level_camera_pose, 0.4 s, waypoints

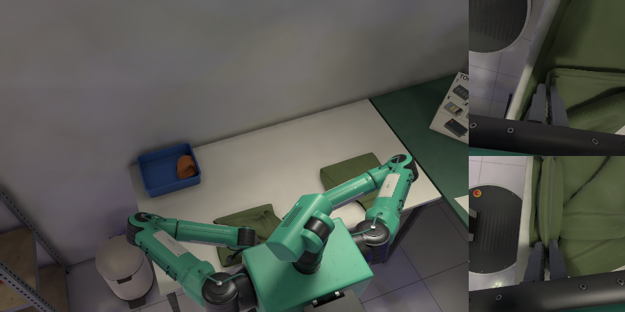R 191 1620 775, -47 87 -15, -54 -14 83, 8. L 56 1614 718, 13 97 22, -53 -12 84, 4. Base. Camera 1650, -1 80 60, 100 1 0
R548905444453587485446486583008 L514903430513597522447488584004 B500500500

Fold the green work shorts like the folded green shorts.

R548906444454587485446486583004 L513903429513597520447490584049
